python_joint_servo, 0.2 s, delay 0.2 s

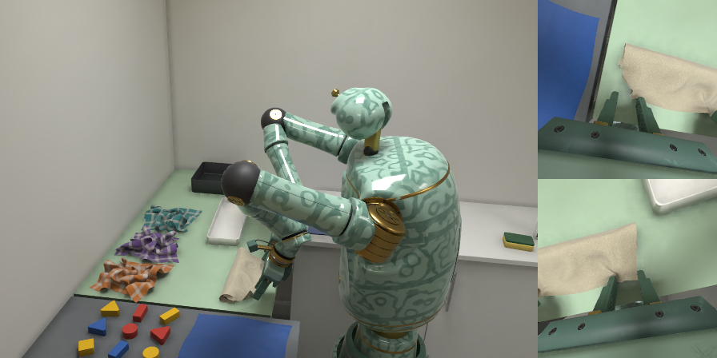R joints 120 11 -131 138 -153 83 113, 386 -86 32, 43 -1 -90, 0 -100 1, 35. L joints 127 9 -138 141 -153 75 123, 380 106 35, 43 0 -90, 1 -100 1, 32. Torso joints 230. Base. Camera 208 1188 857, 13 -91 -40, -99 -15 3
right.servo_j([2.103, 0.200, -2.290, 2.401, -2.663, 1.441, 1.967])
right.gripper.move(0.035)
left.servo_j([2.218, 0.165, -2.412, 2.465, -2.669, 1.302, 2.142])
left.gripper.move(0.032)
torso.move(0.230)
base.move(0.000, 0.000, 0.000)

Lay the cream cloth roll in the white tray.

right.servo_j([2.172, 0.287, -2.169, 2.378, -2.420, 1.399, 1.924])
right.gripper.move(0.047)
left.servo_j([2.362, 0.308, -2.376, 2.468, -2.395, 1.149, 1.939])
torso.move(0.225)
